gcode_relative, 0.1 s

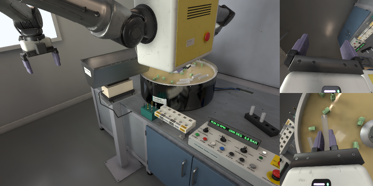R 347 -524 308, 53 45 -72, 65 -76 1, 16. L 313 437 634, 0 0 -100, 0 -100 0, 94. Base. Camera -438 622 858, 65 -59 -48, -69 -72 -6

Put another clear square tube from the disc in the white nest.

T1 G91 G1 X-5.3 Y11.3 Z3.2 A-1.3 B1.4 C1.6 S10.4
